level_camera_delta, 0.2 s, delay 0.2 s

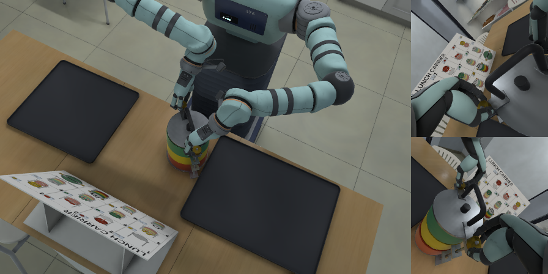R 6 943 652, 0 100 0, -55 0 -84, 18, tips 13 25 104, 19 57 106, 4 55 105. L 52 941 496, 0 100 0, 89 0 46, 15, tips 21 -27 103, 20 -54 105, 4 -55 104. Base. Camera 1125, 7 87 49, 100 -8 0

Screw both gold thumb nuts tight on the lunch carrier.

R500500501500500500483t502524490i499484495m501487494 L500499498500541500485t493473488i497517494m500514494 B500500500
